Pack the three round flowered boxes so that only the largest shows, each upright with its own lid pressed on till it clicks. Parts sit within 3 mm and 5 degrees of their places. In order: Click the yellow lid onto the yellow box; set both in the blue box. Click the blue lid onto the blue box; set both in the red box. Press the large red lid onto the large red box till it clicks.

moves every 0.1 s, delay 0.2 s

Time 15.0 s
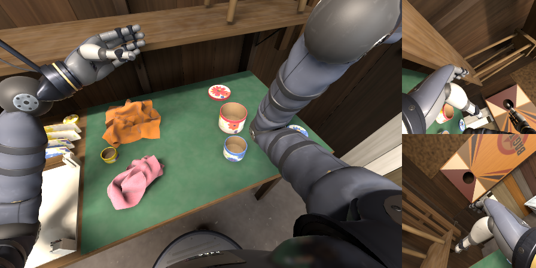C552 R572518341523516596597492478096t515488623i521606624m504606625r487607622l472604602e544589325 L462538343598486512512500401096t515512623i521394624m504394625r487393622l472396602e395604263

hold
R500497500 L500497500
R500490500e500491500 L500491500e500491500
R500482500e500482500 L500482500e500482500
R500476499e500476501 L500475499e500477501
R500475499e499474502 L500474499e499476502
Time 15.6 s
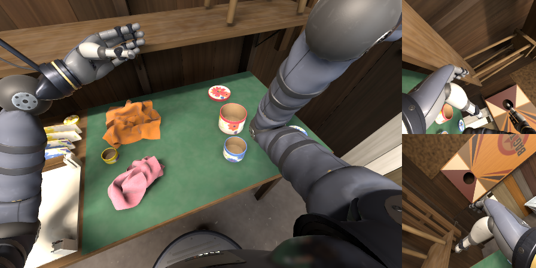C552 R572517342523516596597492478096t515488623i521606624m504606625r487607622l472604602e544588325 L462537343598486512512500401096t515512623i521394624m504394625r487393622l472396602e395604263

R500476500e499476501 L500476500e499477501
R500478500e500478500 L500478500e500478500
R500481500e501482498 L500482500e501480498
R500489500e502490496 L501489500e501486496
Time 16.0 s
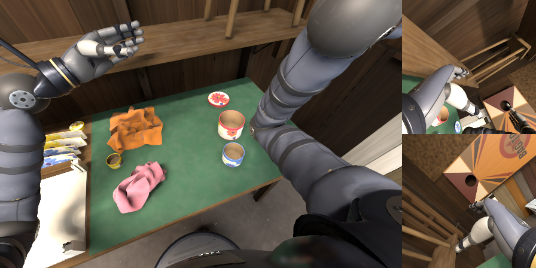C552 R572516341523516596597492478096t515488623i521606624m504606625r487607622l472604602e544587326 L462536343598486512512500401096t515512623i521394624m504394625r487393622l472396602e394603264

hold
R500500500 L500500500
hold
hold
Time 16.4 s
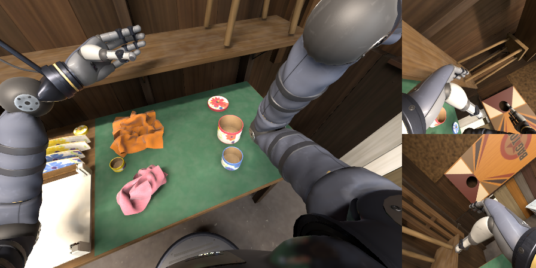C552 R572518342523516596597492478096t515488623i521606624m504606625r487607622l472604602e544589325 L463538343598486512512500401096t515512623i521394624m504394625r487393622l472396602e395605263

hold
Lm500501500
Li498500500m500515500r500508501l500501501
Li496500500m500547485r500538496l502520507
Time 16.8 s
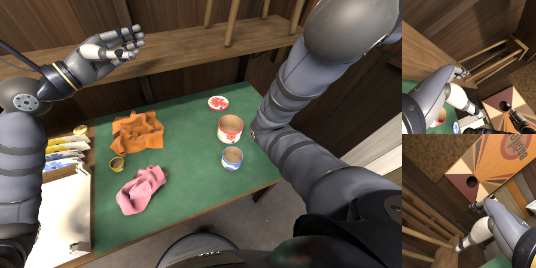C552 R572518342523516596597492478096t515488623i521606624m504606625r487607622l472604602e544589325 L463538343598486512512500401096t515512623i521394624m504394625r487393622l472396602e394604263

Li495500500m501554465r502562471l505552498
Lm502539454r502552451l507561471
Li498500500m502516466r503524452l505539452
Lr501504474l502512465
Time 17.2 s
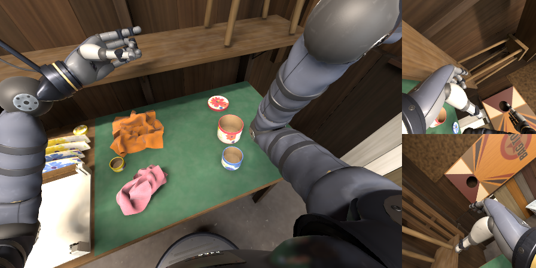C552 R572518342523516596597492478096t515488623i521606624m504606625r487607622l472604602e544589325 L463538343598486512512500401073t515512623i516396624m505452591r489456593l477450598e395604263

Ll500499484
Ll500499496
Rm500499500 Lm500500499r500500499l500499497
Ri498500500m500485500r500492501l500499501
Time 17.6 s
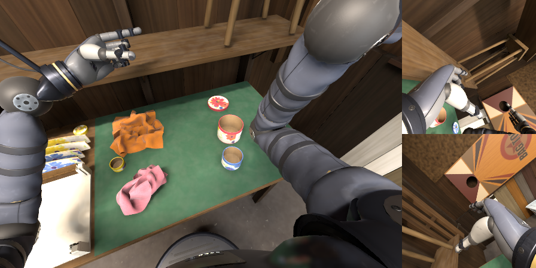C552 R572518342523516596597492478096t515488623i521606624m504606625r487607622l472604602e544589325 L463538343598486512512500401072t515512623i515394624m506457575r490460567l478461561e395604263

Ri496500500m500453485r500462496l502480507
Ri495500500m501446465r502438471l505448498
Rm502461454r502449450l507439471
Ri498500500m502484466r503476452l505461452
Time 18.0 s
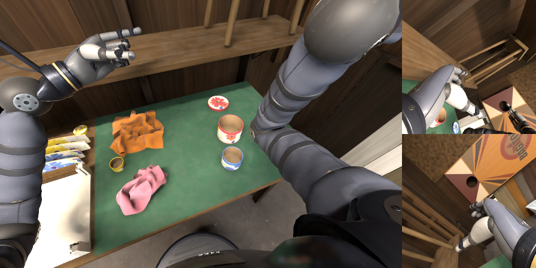C552 R572518342523516596597492478080t515488623i517606624m504559609r487564614l474578609e544589325 L463538343598486512512500401072t515512623i515394624m506456574r490460566l478461560e395604263

Rl502488465
Rl500501484
Rr500500498
R501505504501500499500t500508501i500492501m500500499l500501497 L495504499500499502500t500492502i500508502
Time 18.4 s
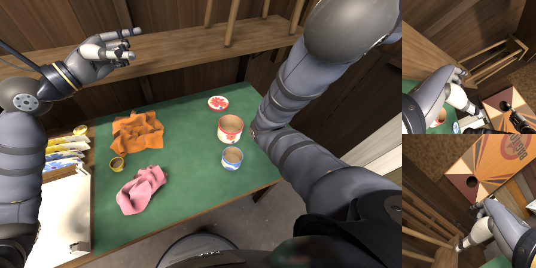C552 R572518341523516596597492478072t515488623i515605624m506544575r490540567l479538563e544589325 L463538343598486512512500401072t515512623i515394624m506456574r490460566l478461560e395604263

R502514511504499496500t500512501i500489501 L485510496500496505500t500488502i500511502
R504525520507499493500t500514501i500487501 L474518493500493509500t500489501i500512501
R506536526510498490500t500513500i500486500 L466525490500491512500t500490500i500511500
R507544527511495489500t500513500i500487500 L462530488500490513500t500491499i500510499
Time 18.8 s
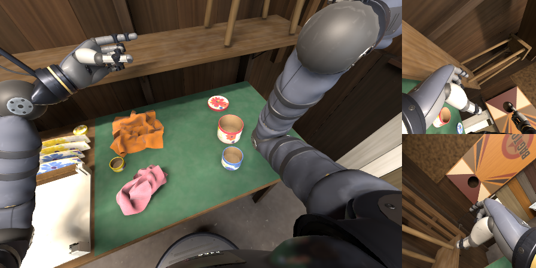C552 R573523346523509597597488479054t515500624i515594625m506544574r490540566l478539560e549601317 L457542342598493517517501402055t515501625i515406626m506456574r490460566l478461560e390604257

R508549524510491490500t500513500i500488500 L461533487502489513500t500490500i500511500
R509552520507488491500t500512500i500488500 L461536486503488512500t500489500i500512500
R511554515506487491500t500510500i500488500 L462539486504487511500t500489500i500512500
R513555510506486492500t500509500i500495500 L465541488505486511500t500490500i500511500
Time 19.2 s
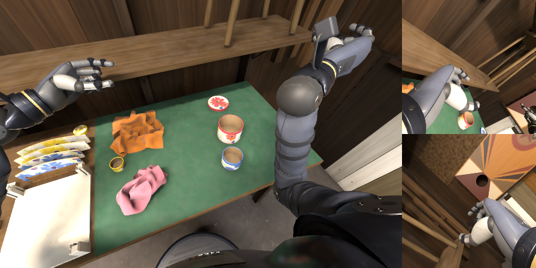C552 R576543357511493599596476487030t515516624i515577625m506544574r490540566l478539560e569624284 L439557337594511533533508406036t515489625i515420626m506456574r490460566l478461560e382604238

R515555507505486493500t500503500i500496500 L467542490506486511500t500491500i500505500
R517554503504485494500t500503500 L469544495506486511500t500500499i500502500
R519554500502484494500t500502499i500497499 L470546502506486512500t501488497i502515496m500500498r500499498l501500498
R521552497500483494500t501511498i501489498m500500498r500501498l501500498 L472545511504487512500t500496500i500502500m500500501r500499500l501500500
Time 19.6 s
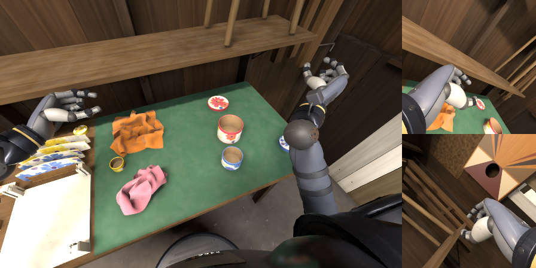C552 R581565361489486598594465505019t515523625i516570625m506544574r490540566l478539560e584626250 L424576334582522553549522415021t515479624i516430626m506457574r490460566l478461560e382607217

R522548495498483493500t500502500i500498500m499500500r500501500l501500500e492496459 L474541519501489513500t500489499i500509498m500500499r500500499l500500499
R522544494495484493500t500508498i500493498m500500499r500500498l500500499e474505474 L476538526498490514500t499504501i498495501m500500501r500500501l500500501
R521540495490485493500t499496501i499505501m500500501r500500501l500500501e462512490 L476535532496490515500t499503501i499495501
R519536495488487492500e477508498 L475533536493491515500r500500501
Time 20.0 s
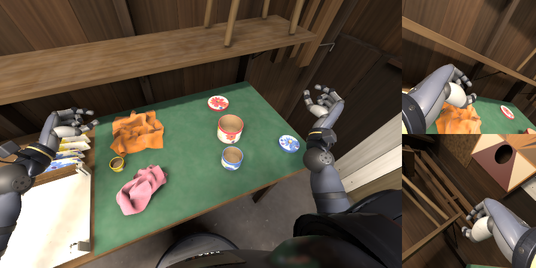C552 R590586358465491593586456528009t516529623i516564624m506543573r490540565l479539559e581625232 L412594341566535566556535425009t515471623i516438624m506457573r490460565l479461559e387612216

R516531496486489492500e513493493 L474530539491492515500
R514523496486490492500e544478485 L473528539489493514500
R512516497485491492500 L472526537488494513500
R509513497484492492500e556463486 L467526535486495511500
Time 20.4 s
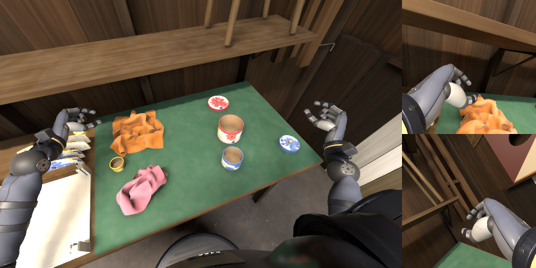C552 R596600356450513585574455550015t515526624i515568625m506544574r490540566l479539560e583623228 L401608357549555567557538427016t515475625i515432625m506457574r490460566l479461560e390614230

R506512498483494493500e537473494 L462526532484496509500
R505513499482496494500 L458526527483497506500
R504514499482497495500 L454525519482497503500
R502515498482498496500 L451522512482498501500
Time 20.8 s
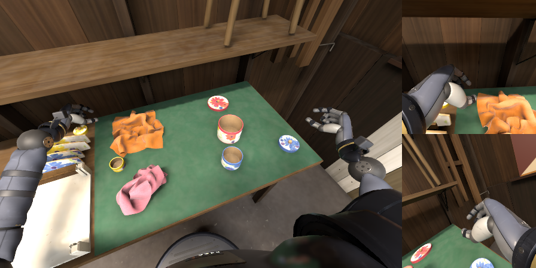C552 R599607355445539574564463567015t515525624i515568625m506544574r490540566l479539560e600612225 L385621371537575555556529422016t515475625i515432625m506457574r490460566l479461560e387607246

R499517498481501497500 L450520504482499498500
R496518499481503497500 L455517498484499496500
R492517499481504497500 L466512496488500496500
R490514499481504496500 L479507497493500497500
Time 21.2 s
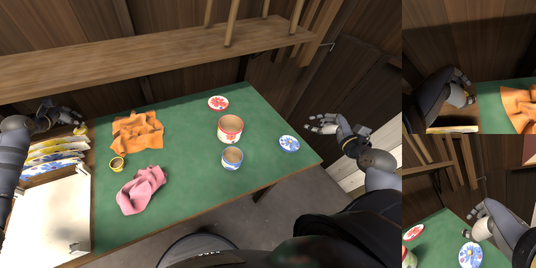C552 R599615354447560560563480575015t515525624i515568625m506544574r490540566l479539560e600612229 L365630373539585535558507419016t515475625i515432625m506457574r490460566l479461560e384596259

R489512499482503496500 L491503499
R489510499484503496500
R492506499488502497500
R495503499492501498500 L500500500499500500500
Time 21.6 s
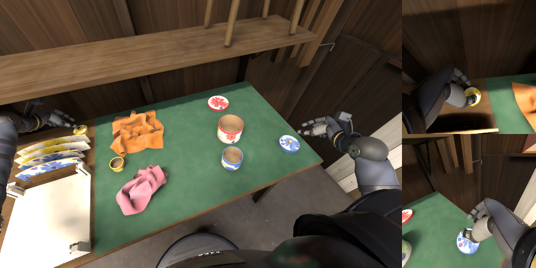C552 R595621353454576545566496575015t515525624i515568625m506544574r490540566l479539560e602613236 L359632372541586529558501418016t515475625i515432625m506457574r490460566l479461560e384592263

R497502500
R499501500 L500499500
hold
hold
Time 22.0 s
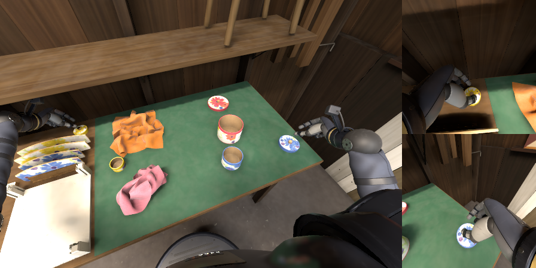C552 R594622352455580540567500574015t515525624i515568625m506544574r490540566l479539560e603613239 L360632372541587529557500418016t515475625i515432625m506457574r490460566l479461560e384592264

hold
L499506500t500493500i500505500
L499513500
L500518500t500494500i500505500
L500517500t500495500i500505500
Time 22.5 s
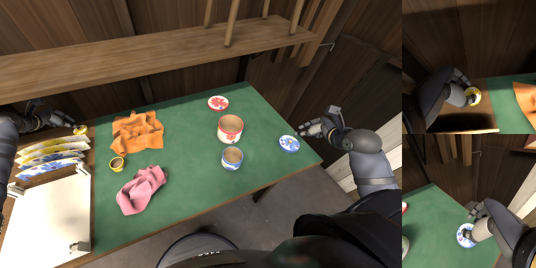C552 R594622352455580540567500574015t515525624i515568625m506544574r490540566l479539560e603613239 L359635372541587529557500418009t515470625i515435626m506457574r490460566l479461560e384592264

L500515500t500495500i500505500
L499511499t500495500i501506500
L500506500t500494500i501506500
Lt500496498i500504498
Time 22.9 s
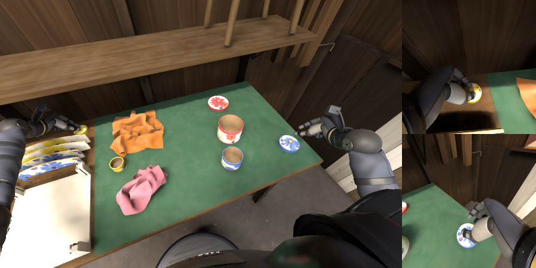C552 R594622352455580540567500574015t515525624i515568625m506544574r490540566l479539560e603613238 L359641372541586529557500418002t515466625i516440626m506457574r490460566l479461560e386593265

L500502500t501492497i501508497m500500498r500500498l500500498
Lt501487495i502512495m500500497r500500497
Lm500500497r500500497l501500497
Lm500500497r500500497
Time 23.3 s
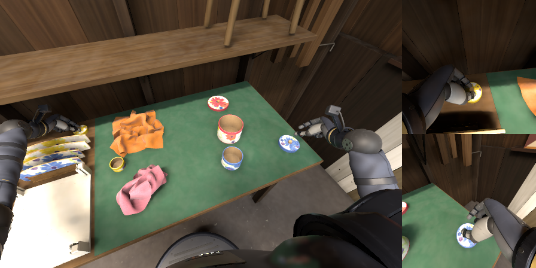C552 R594622352455580540567500574015t515525624i515568625m506544574r490540566l479539560e603613238 L359641372541586529557500418001t515465625i516441625m506456572r490460564l479461558e386593266

Lt501488496m500500497r500500497l501499498
Lm500500497r500500497l500500498
hold
L500501500m500500497r500500497l500500498
L501500500
L505492500m500500497r500499498l500499498
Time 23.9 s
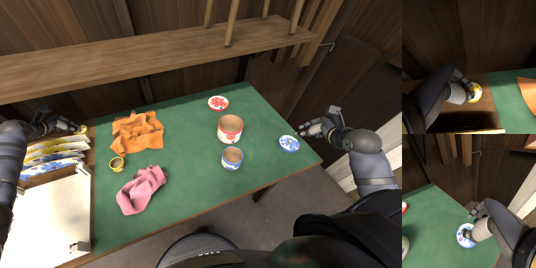C552 R594622352455580540567500574015t515525624i515568625m506544574r490540566l479539560e603613239 L359641372541586529558500418001t515464624i516441625m507456568r490460560l479460555e386593266

L511483500500501500500
L525477499501502500500m500500497r499499499l500499498
L540478497500504500500
L548481494500505500500m500499498r500499499l500499499
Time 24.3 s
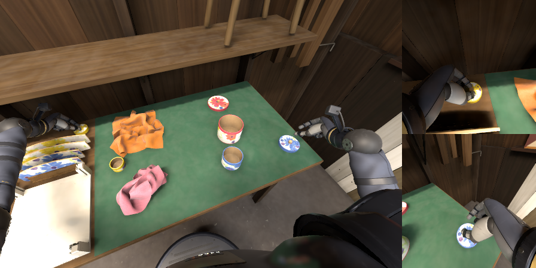C552 R594622352455580540567500574015t515525624i515568625m506544574r490540566l479539560e604613238 L363637372541587529557500418001t515464624i516441625m507456565r490459557l478459552e385595262

L548483490500505500500
L545487480500506500500
L542491470500506500500r499499499
L536496462500506499500
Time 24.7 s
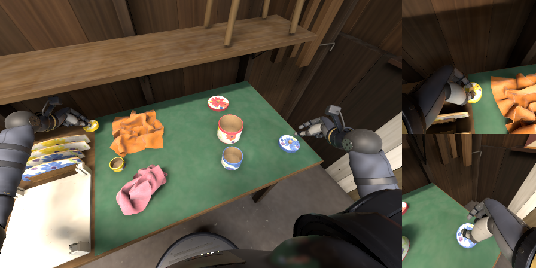C552 R594622352455580540567500574015t515525624i515568625m506544574r490540566l479539560e603613238 L382629368542587526551501414001t515464624i516441625m507455562r490458556l478458551e383600253

L532499458500506499500
L529500455499505499500
L527500454499505499500
L525500456500505499500
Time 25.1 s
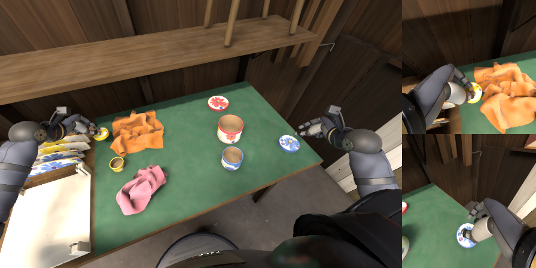C552 R594622352455580540567500574015t515525624i515568625m506544574r490540566l479539560e604613239 L398627351544587523544501410001t515464624i516441625m507455562r489457556l478458551e380603237

L523500459500505499500
L517503469
L510505482500502500500
L504504493
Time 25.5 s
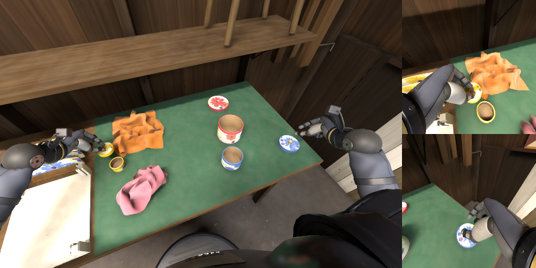C552 R594622352455580540567500574015t515525624i515568625m506544574r490540566l479539560e603613239 L408627333546587520539501408001t515464624i516441625m507455562r489457556l478458551e377601222

L501501498
hold
hold
hold
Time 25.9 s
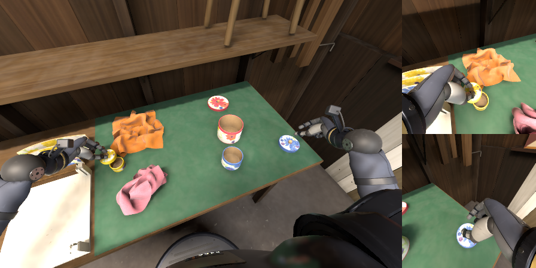C552 R594622352455580540567500574015t515525624i515568625m506544574r490540566l479539560e603613239 L410629330546587520538501407001t515464624i516441625m507455562r489457556l478458551e377601220

L506503497
L512506495
L515508494
L513508494
L508510496
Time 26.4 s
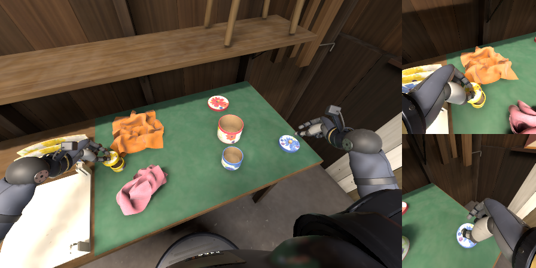C552 R594622352455580540567500574015t515525624i515568625m506544574r490540566l479539560e603613239 L414631328546587519538501407001t515464624i516441625m507455562r489457556l478458551e379603219

L504511498
L501511500
L500510500
hold
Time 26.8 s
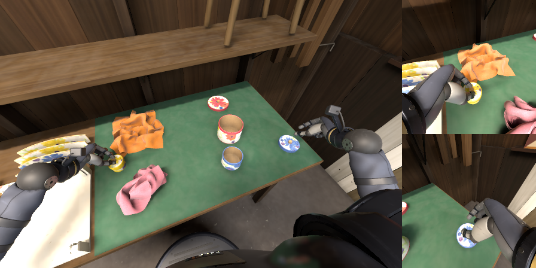C552 R594622352455580540567500574015t515525624i515568625m506544574r490540566l479539560e603613238 L416635327546587519538501407001t515464624i516441625m507455562r489457556l478458551e380605218

hold
L500502500499500500500
hold
Lt500489496r500499500
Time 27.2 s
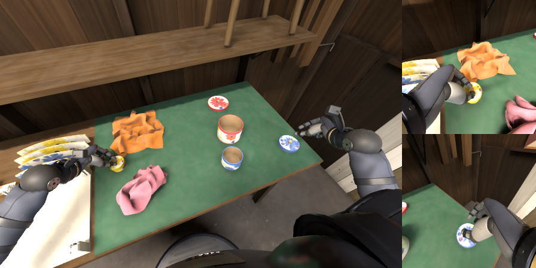C552 R594622352455580540567500574015t515525624i515568625m506544574r490540566l479539560e603613239 L416636327546587519538501407001t515464624i516441625m507455562r489457556l478458551e381605218

hold
L500503500
L500505500
L500507499
L500510499
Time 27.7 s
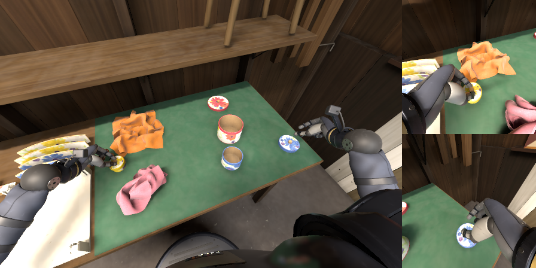C552 R594622352455580540567500574015t515525624i515568625m506544574r490540566l479539560e603613239 L416637327546587519538501407001t515465624i516442625m507455562r490457556l478458551e381605218

hold
hold
L500505500
L500500499
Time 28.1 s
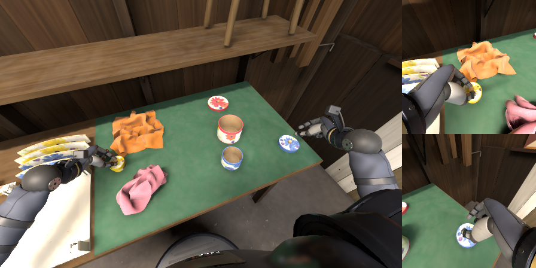C552 R594622353455580540567500574015t515525624i515568625m506544574r490540566l479539560e603613239 L416637328546586520538501407001t516465624i516442625m507455562r490457556l478458551e381606218

L500494499e496495501
L500488500e494493502
L500485500
L500487500
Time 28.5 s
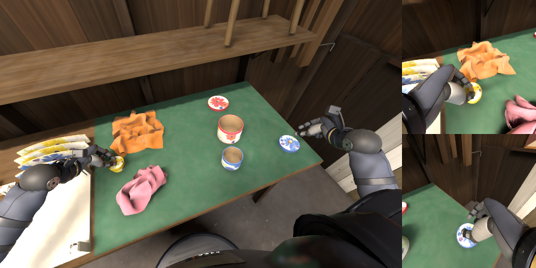C552 R594622352455580540567500574015t515525624i515568625m506544574r490540566l479539560e604613238 L416635327546587519538500407001t514465624i516442625m507455562r490457556l478458551e380604218

L500492500
hold
L500500500
hold
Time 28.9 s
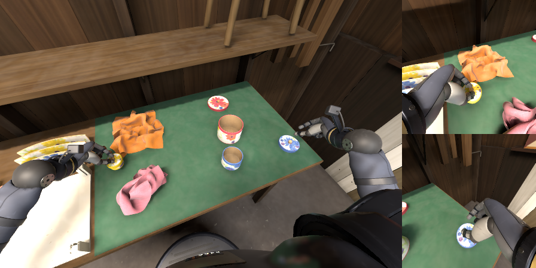C552 R594623352455580540567500574015t515525624i515568625m506544574r490540566l479539560e603613238 L416631327546587519538500407001t514465624i516442625m507455562r490457556l478458551e379603219

L501500499500501500500
L507501491500504500500
L513503480500508500500
L519504468500513500500
L523504460500516500500
L524503454500518500500
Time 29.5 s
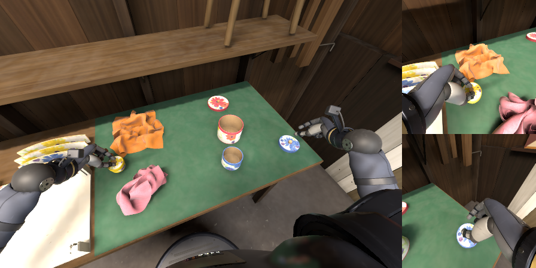C552 R594623352455580540567500574015t515525624i515568625m506544574r490540566l479539560e603613238 L420632321547587515530500405001t514465624i516442625m507455562r490457556l478458551e376599213

L523502452500518499500
L522501451500518499500
L523500452500518500500
L527500454500518500500
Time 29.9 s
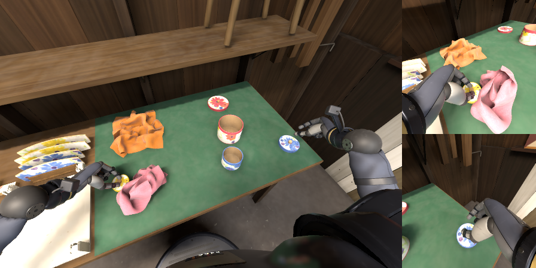C552 R594623352455580540567500574015t515525624i515568625m506544574r490540566l479539560e603613238 L430633301550587503505500400001t514465624i516442625m507455562r490457556l478458551e370585202

L533500459499517499500
L541501469499515499500
L547501481499513500500
L551500496500509500500
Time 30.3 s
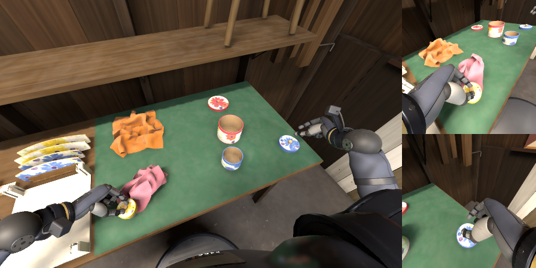C552 R594623352455580540567500574015t515525624i515568625m506544574r490540566l479539560e603613238 L442633282549587490480500402001t514465624i516442625m507455562r490457556l478458551e368578199

L552499508500505500500
L552499517
L551498522500499500500t502489497
L549497525500497500500
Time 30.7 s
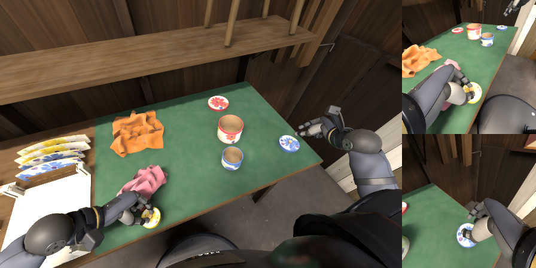C552 R594622352455580540567500574015t515525624i515568625m506544574r490540566l479539560e604613239 L464634281547587484469500405001t514465624i516442625m507455562r490457556l478458551e383606208

L547495526500495500500
L546493527500492500500
L545491527500490500500
L545488527501487500500
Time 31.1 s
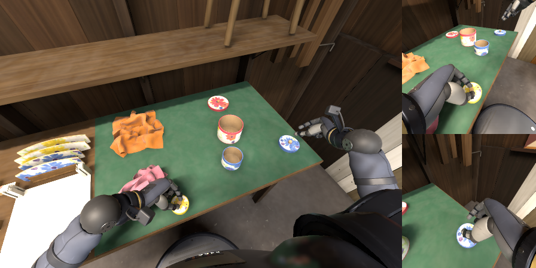C552 R594623352455580540567500574015t515525624i515568625m506544574r490540566l479539560e603613238 L485632292548587487474500403001t515465624i516442625m507455562r490457556l478458551e406625224

L544485528501485500500e557513535
L542483529500484500500e550504540
L539482531500485500500e550499539
L537484535500488500500e541492542
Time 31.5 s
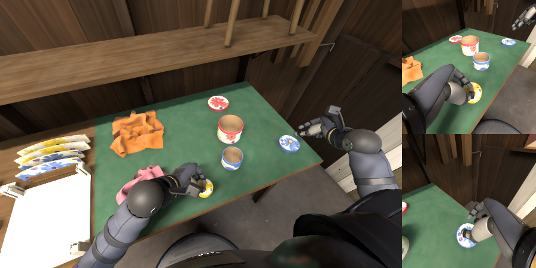C552 R594622352455580540567500574015t515525624i515568625m506544574r490540566l479539560e603613239 L504627304550587496493500400001t515465624i516442625m507455562r490457556l478458551e430630240

L534487538500493500500e522483552
L530492541501500500500e503474558
L526496541501505500500e493469556
L518499533500505500500e491472544
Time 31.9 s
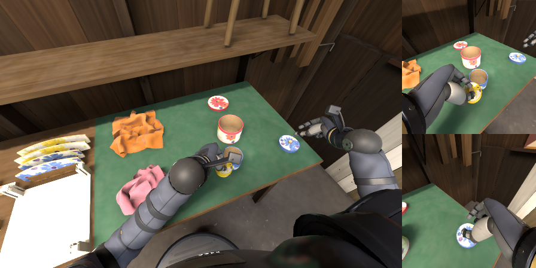C552 R594622352455580540567500574015t515525624i515568625m506544574r490540566l479539560e603613239 L520620320550587503507500400001t515465624i516442625m507455562r490457556l478458551e441624261

L511499522500504499500e492479529
L505500511e494489514
hold
hold
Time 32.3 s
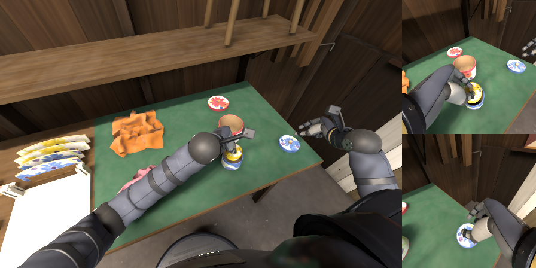C552 R594622352455580540567500574015t515525624i515568625m506544574r490540566l479539560e603613238 L527620332550587501501500400001t515465624i516442625m507455562r490457556l478458551e438614275

hold
hold
L500508499e494498501
L500517499e488497502
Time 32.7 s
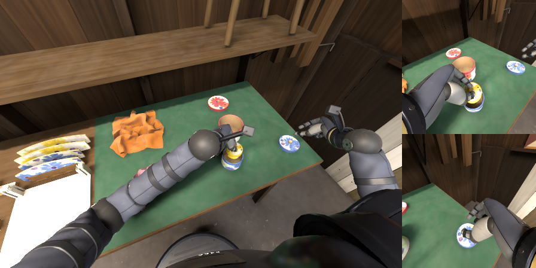C552 R594622352455580540567500574015t515525624i515568625m506544574r490540566l479539560e603613238 L527620332550587501501500400001t515465624i516442625m507455562r490457556l478458551e438614275

L499523499t503488497e489500498
L499525500
L500524499
L499520500
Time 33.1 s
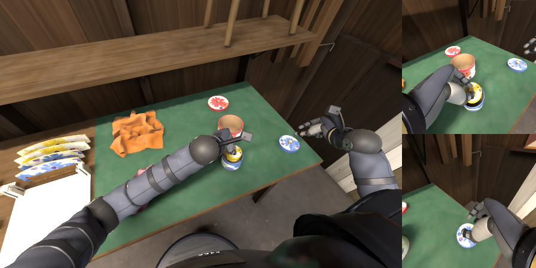C552 R594623352455580540567500574015t515525624i515568625m506544574r490540566l479539560e603613238 L527627332550587501501500400001t515465624i516442625m507455562r490457556l478458551e434615274

L500514500
L500509500
L500505500t500492498i501508498
Lt500495499i500505499m500500501r500501501
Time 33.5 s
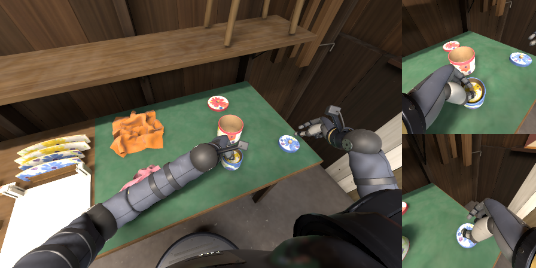C552 R594623352455580540567500574015t515525624i515568625m506544574r490540566l479539560e603613238 L527635332550587500501500400001t516465625i516442625m507455562r490457556l478458551e434617271

Lt500494498i501506498m500501503r500501502l501501501
Lt500493498i501507498
Lt500491497i501508497m500500501
Lt500490497i501509497m500499499r500499499
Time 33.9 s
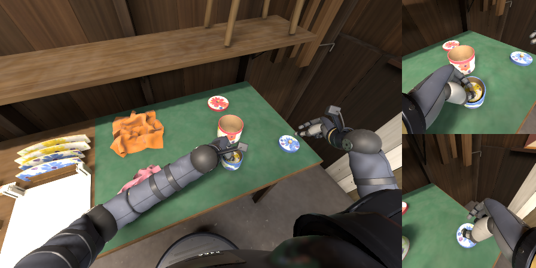C552 R594623352455580540567500574015t515525624i515568625m506544574r490540566l479539560e603613238 L527636332550586501501500400002t516465625i516441625m507456564r490458557l478459552e434617271

Lt500489497i501510497l500499499
Lt500488496i502512496m500500499r500499498
R500502500 Lt500491497i501509497r500500499
R501511500 L500500500t500497499i500503499r500500501l500501500
R501520499 L500499500t500501500i500499500m500500501l500501501
R501523499 Lt500502500i500498500
